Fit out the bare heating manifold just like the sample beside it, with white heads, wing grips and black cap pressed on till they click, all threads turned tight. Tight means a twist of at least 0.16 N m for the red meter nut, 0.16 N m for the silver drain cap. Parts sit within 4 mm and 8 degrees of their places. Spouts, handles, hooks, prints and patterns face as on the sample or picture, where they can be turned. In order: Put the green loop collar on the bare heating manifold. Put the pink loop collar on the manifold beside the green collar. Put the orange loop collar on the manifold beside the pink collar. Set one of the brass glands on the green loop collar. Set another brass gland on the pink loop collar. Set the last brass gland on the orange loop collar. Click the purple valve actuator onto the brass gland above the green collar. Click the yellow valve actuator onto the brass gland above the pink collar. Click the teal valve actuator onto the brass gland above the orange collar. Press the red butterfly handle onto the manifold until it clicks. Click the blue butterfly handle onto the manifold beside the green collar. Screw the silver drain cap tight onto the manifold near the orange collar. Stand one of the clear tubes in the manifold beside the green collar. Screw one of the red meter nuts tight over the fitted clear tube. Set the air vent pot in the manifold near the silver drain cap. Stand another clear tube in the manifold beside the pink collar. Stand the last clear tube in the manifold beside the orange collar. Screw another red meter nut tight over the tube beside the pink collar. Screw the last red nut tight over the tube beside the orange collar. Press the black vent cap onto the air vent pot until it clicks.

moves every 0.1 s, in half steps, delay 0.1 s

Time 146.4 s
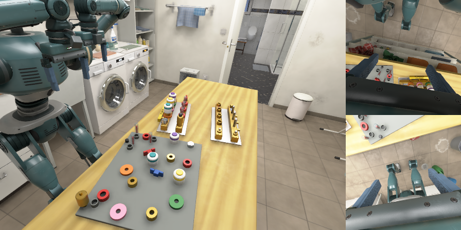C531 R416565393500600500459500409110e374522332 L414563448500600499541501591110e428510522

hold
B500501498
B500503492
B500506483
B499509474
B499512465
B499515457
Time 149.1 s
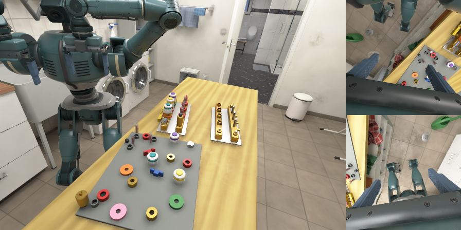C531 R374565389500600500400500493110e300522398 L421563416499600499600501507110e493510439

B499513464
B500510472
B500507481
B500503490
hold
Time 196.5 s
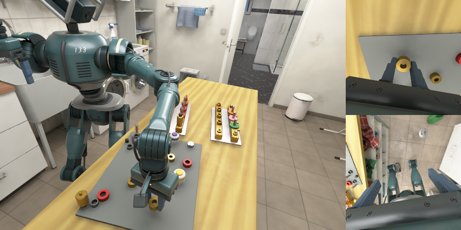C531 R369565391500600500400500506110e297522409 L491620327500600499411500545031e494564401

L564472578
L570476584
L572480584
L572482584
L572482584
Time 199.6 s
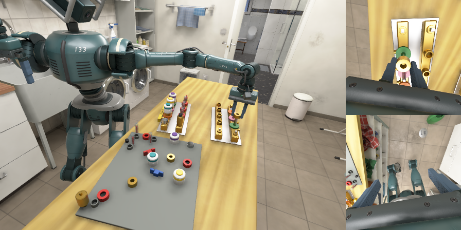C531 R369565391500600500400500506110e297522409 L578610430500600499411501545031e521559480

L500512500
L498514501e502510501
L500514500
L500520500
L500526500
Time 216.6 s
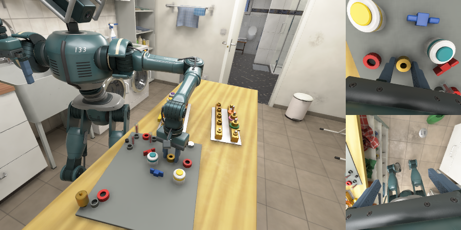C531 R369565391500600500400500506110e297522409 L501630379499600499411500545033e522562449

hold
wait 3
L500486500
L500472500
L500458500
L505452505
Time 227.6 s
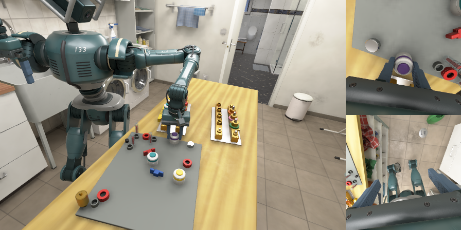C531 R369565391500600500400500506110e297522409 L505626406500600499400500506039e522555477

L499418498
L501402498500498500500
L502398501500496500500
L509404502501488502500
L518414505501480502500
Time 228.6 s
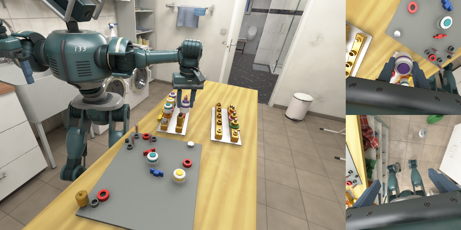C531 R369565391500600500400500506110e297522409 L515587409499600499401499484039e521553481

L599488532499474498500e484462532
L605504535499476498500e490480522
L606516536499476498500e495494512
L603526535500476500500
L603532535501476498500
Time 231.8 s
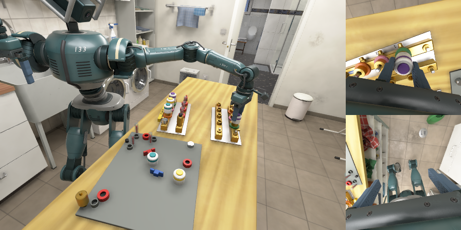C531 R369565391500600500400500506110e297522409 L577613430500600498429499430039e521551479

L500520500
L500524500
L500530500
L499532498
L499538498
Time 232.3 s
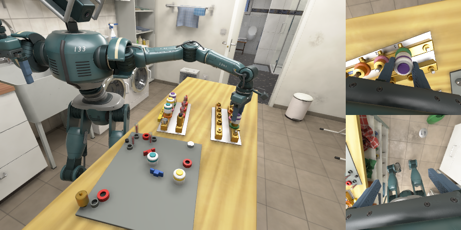C531 R368565392500600500400500506110e297522409 L577613430501600498429499429039e521551479

L502506499
hold
hold
hold
hold
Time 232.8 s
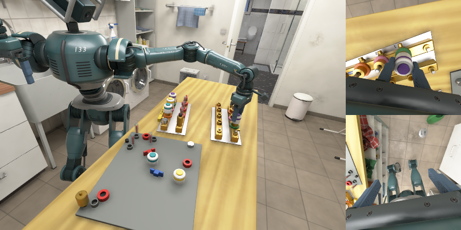C531 R369565391500600500400500506110e297522409 L577613430500600498429499430039e521551479

hold
L499500498
L499498498
L499496498
hold
hold
L500498500
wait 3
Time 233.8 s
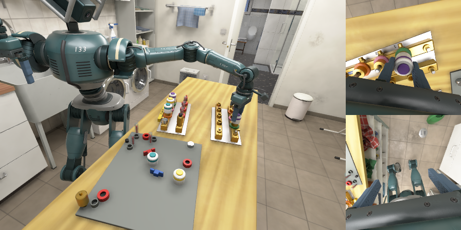C531 R369565391500600500400500506110e297522409 L577613430500600498429499430039e521550479

L500500500
hold
hold
hold
L500500500500500500512
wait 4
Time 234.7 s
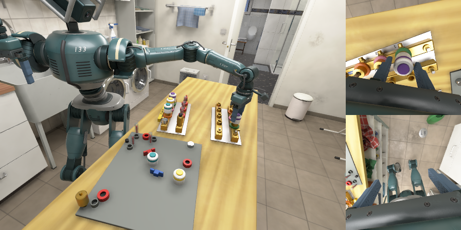C531 R369565391500600500400500506110e297522409 L577613430500600498429499430051e521550479

hold
L500486500
L499470498
L499454498
L497444497
L485446483
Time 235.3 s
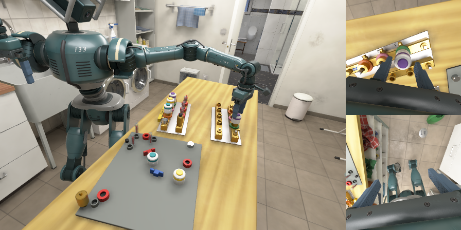C531 R369565391500600500400500506110e297522409 L577606430500600498429499430051e521549479

L470458467
L451470445
L438480428
L427490419
L425496417e508512471
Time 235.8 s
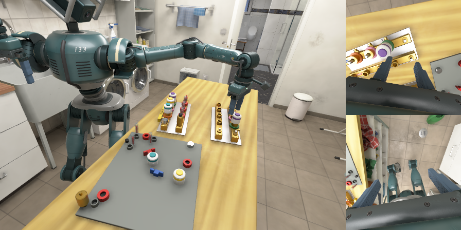C531 R369565391500600500400500506110e297522409 L566597417500600499429499430051e520547478

L425502417e509522466
L425506417
L424510415
L422512416
L423516418
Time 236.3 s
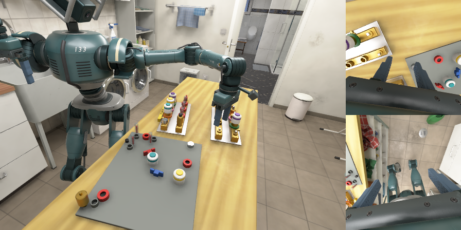C531 R369565391500600500400500506110e297522409 L546598396500600499429499430051e523552468

L425518417
L425520417
L425522417
L425524419
L428526421
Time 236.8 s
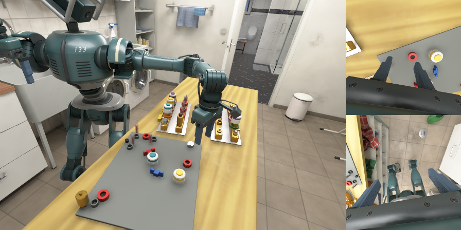C531 R369565391500600500400500506110e297522409 L526603374500600499429499430051e522560450

L430532422500500500500
L434536427
L446540442
L461538459
L479534479
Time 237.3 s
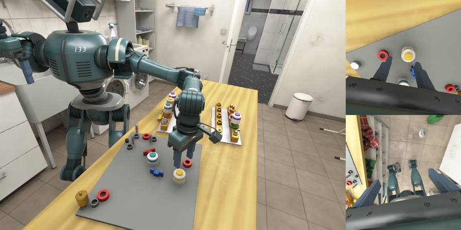C531 R369565391500600500400500506110e297522409 L510612356500600499429499429051e516570431

L492526492
L500514500
hold
hold
L502506501
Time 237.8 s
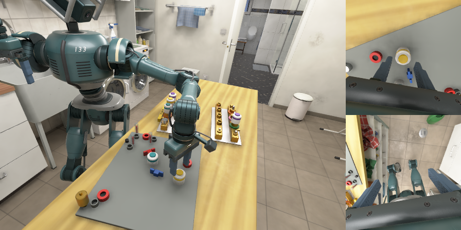C531 R369565391500600500400500506110e297522409 L508616354500600499429499429051e515572429

L502514501
L502526501
L500534500
L500538500
L500534500
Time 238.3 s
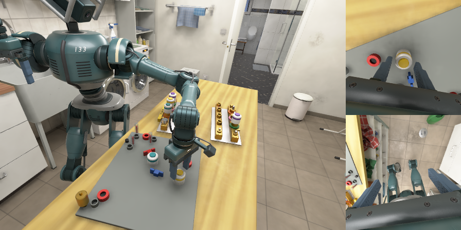C531 R369565391500600500400500506110e297522409 L508622354500600499429499429051e515573429

L500524500
L500514500
hold
hold
L500500500500500500460
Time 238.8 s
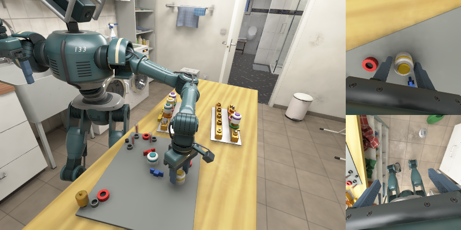C531 R369565391500600500400500506110e297522409 L509626354500600499429499429051e515574429

L500500500500500500460
L500500500500500500460
L500500500500500500460
hold
hold
L500486500
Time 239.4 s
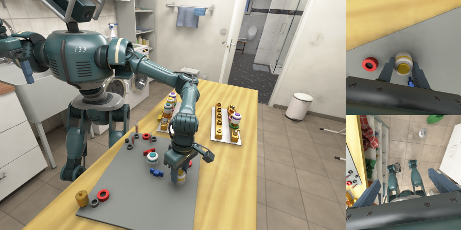C531 R369565391500600500400500506110e297522409 L509626354500600499429499429039e515574429

L500470500
L501450502
L504436507
L516434518
L528438534
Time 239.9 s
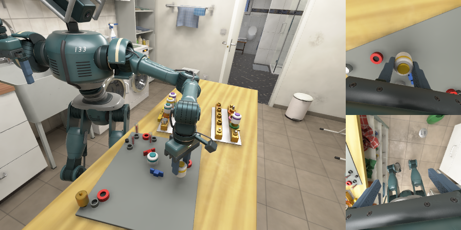C531 R369565391500600500400500506110e297522409 L509615355500600499429499429039e515572430

L544444552
L557448569
L564458580
L568462585
L568468587
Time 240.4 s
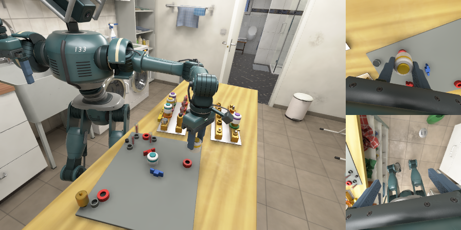C531 R369565391500600500400500506110e297522409 L523602372500600498429499430039e521564444

L571474590
L571478590e503458582
L571480590e497466578
L571484588
L573488589
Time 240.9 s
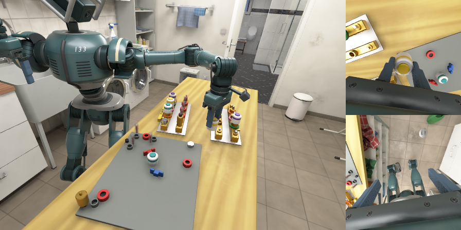C531 R369565391500600500400500506110e297522409 L541596395500600499429499430039e523553466

L574492591
L574492591
L572496592
L572498592e488492539
L574504591e490500532
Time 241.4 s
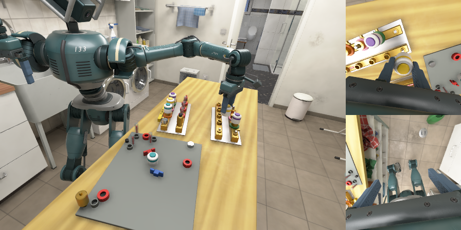C531 R369565391500600500400500506110e297522409 L560595419500600499429499430039e520546481

L571508590
L568516587
L565524581
L552532564
L536538546
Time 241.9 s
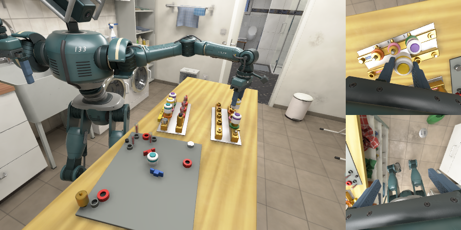C531 R369565391500600500400500506110e297522409 L578599442500600498429499430039e518546487

L517536522
L506528507
L500516500
hold
hold
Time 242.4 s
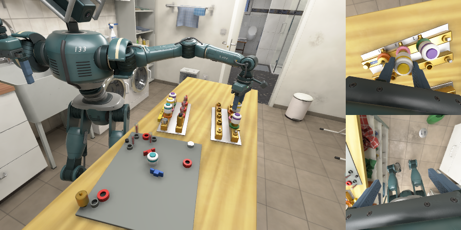C531 R369565391500600500400500506110e297522409 L581606446500600499429499430039e518548487

L500498500
hold
L500504500
L498508501
L498510501
L501510502
L500510500
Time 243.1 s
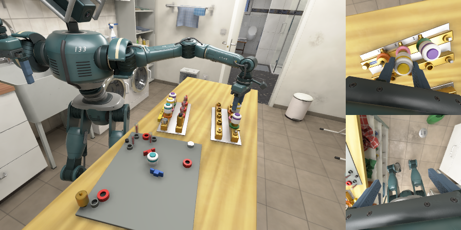C531 R369565391500600500400500506110e297522409 L581607446500600499429499430039e518548487

L500512500
L500512500e501510502
L500512500
L500510500
L500510500
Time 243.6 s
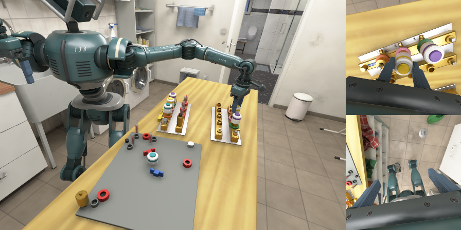C531 R369565391500600500400500506110e297522409 L581611446500600499429499430039e518550487

L499510498
L500512500
L500512500
L500512500
L500516500
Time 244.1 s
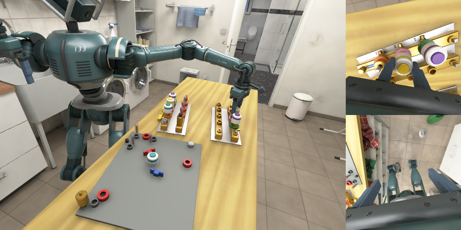C531 R368565391500600500400500506110e297522409 L581613446500600499429499429039e518550487

L502522499
L502526499
L501530498
L501534498
L504506499
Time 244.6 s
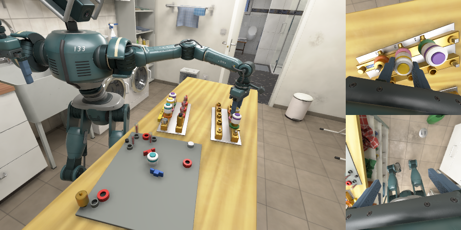C531 R368565392500600500400500506110e297522409 L581613446501600498429499429039e519550487

hold
hold
hold
hold
hold
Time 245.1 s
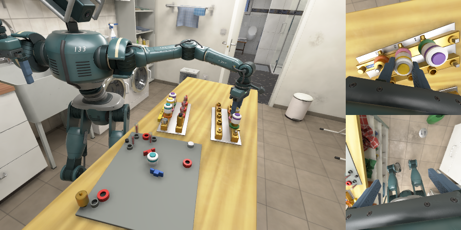C531 R368565391500600500400500506110e297522409 L581613446500600499429499429039e519550486

L501502498500502500500
L501498498
hold
hold
L500500500500500500500
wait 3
L500500500500500500512
hold
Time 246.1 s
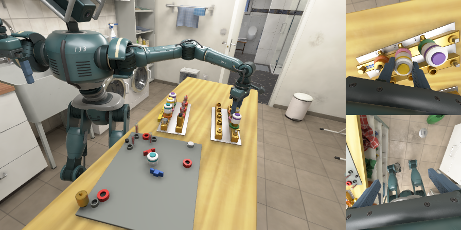C531 R369565391500600500400500506110e297522409 L581613446500600499429499430039e518550487

hold
L500500500
hold
hold
L500488500
L501472498
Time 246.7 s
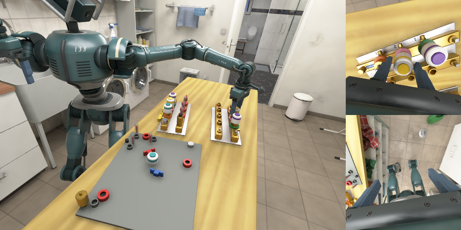C531 R369565391500600500400500506110e297522409 L581613446500600499429499430051e518550487

L500452500
L499442498
L490446493
L477460484
L455474465
